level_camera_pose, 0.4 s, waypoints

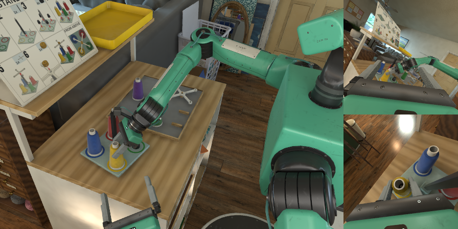R -160 772 704, -60 76 -24, -36 1 93, 44. L -76 616 426, -31 -20 93, 90 -36 23, 110. Base. Camera 865, 4 64 77, 100 -7 0
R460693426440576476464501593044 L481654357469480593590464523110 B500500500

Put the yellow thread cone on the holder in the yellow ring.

R460693426440576476464501593064
